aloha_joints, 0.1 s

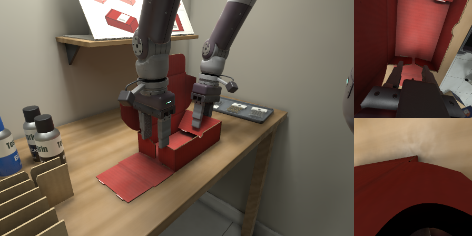R joints -8 54 31 70 31 27 -21, 488 -76 45, -1 24 -97, 1 -97 -24, 39. L joints -8 50 25 80 2 25 -83, 488 123 74, 0 -1 -100, -100 0 0, 52. Torso joints 754. Base. Camera 129 446 347, 60 -68 -41, -75 -67 2
[-0.145, 0.878, 0.429, 1.391, 0.031, 0.440, -1.450, 0.55, -0.139, 0.935, 0.541, 1.225, 0.546, 0.480, -0.367, 0.42, 0.754, 0.000, 0.000, 0.000]

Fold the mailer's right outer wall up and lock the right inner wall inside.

[-0.145, 0.906, 0.430, 1.374, 0.028, 0.440, -1.448, 0.56, -0.244, 1.016, 0.427, 1.256, 0.057, 0.448, 0.173, 0.36, 0.752, 0.000, 0.000, 0.000]
